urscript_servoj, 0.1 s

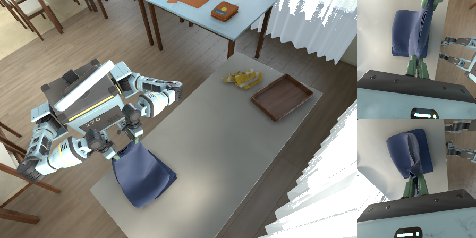R joints 125 22 -87 105 -77 87 167, 423 -23 339, 9 13 -99, -99 -11 -11, 10. L joints 110 38 -66 117 -81 95 -5, 410 107 354, 12 -26 -96, -99 -10 -10, 6. Torso joints 471. Base. Camera 1052 105 1404, -49 21 -84, 55 83 -11
servoj([2.1841, 0.3856, -1.5153, 1.8317, -1.3358, 1.5242, 2.9216]) # right
rq_move(232) # right
servoj([1.9150, 0.6716, -1.1464, 2.0489, -1.4146, 1.6664, -0.0794]) # left
rq_move(242) # left
set_torso([0.471])
set_base([0.000, 0.000, 0.0000])

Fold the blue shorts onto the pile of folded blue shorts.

servoj([2.1599, 0.3486, -1.5267, 1.8169, -1.2873, 1.5539, 2.9085]) # right
rq_move(240) # right
servoj([1.8579, 0.7219, -1.1375, 2.1143, -1.3819, 1.6273, -0.0198]) # left
rq_move(245) # left
